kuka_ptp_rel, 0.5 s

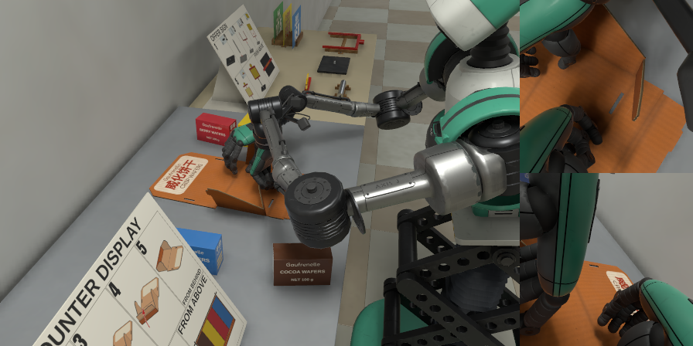R joints 40 32 -34 106 45 -57 0, 570 -66 23, 21 17 -96, 73 62 27, 26, tips 15 27 124, 21 68 125, 4 69 125, -12 68 121, -28 71 109. L joints 83 24 -77 93 80 -92 41, 434 3 29, -60 18 -78, -68 42 61, 29, tips 16 -17 107, 16 -77 108, 6 -44 74, -10 -41 66, -21 -39 60. Torso joints 188. Base. Camera 271 911 683, 21 -81 -55, -97 -24 -1

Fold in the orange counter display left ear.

R: PTP_REL {A1 -0.05, A2 0.05, A3 0.02, A4 0.10, A5 -0.01, A6 0.00, A7 0.03}
R: GRIP(46.1)
R: SET_thumb({thumb_x -0.1, thumb_y -1.2, thumb_z -1.0})
L: PTP_REL {A1 -0.01, A2 -0.21, A3 -0.05, A4 -0.27, A5 -0.08, A6 0.06, A7 -0.06}
L: GRIP(29.0)
